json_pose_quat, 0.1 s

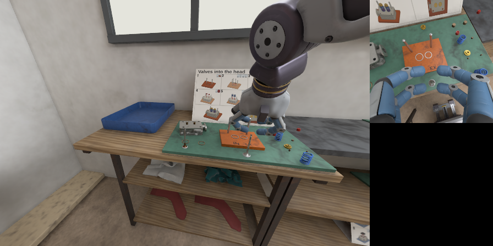R 677 69 104, 55 -13 -83, -23 -97 0, 19, tips 18 -18 131, 18 17 131, -18 17 131, -18 -17 131. Base. Camera 314 207 261, 90 17 -40, 18 -98 0
{"arm": {"position": [0.677, 0.069, 0.104], "rotation": [0.036, 0.950, -0.110, 0.292], "gripper": 0.019, "thumb": [0.018, -0.018, 0.131], "index": [0.018, 0.017, 0.131], "middle": [-0.018, 0.017, 0.131], "ring": [-0.018, -0.017, 0.131]}, "base": [0.000, 0.000, 0.000]}

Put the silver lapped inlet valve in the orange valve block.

{"arm": {"position": [0.677, 0.069, 0.089], "rotation": [0.035, 0.949, -0.110, 0.292], "thumb": [0.018, -0.017, 0.131], "index": [0.018, 0.017, 0.130], "middle": [-0.018, 0.017, 0.130], "ring": [-0.018, -0.017, 0.130]}}
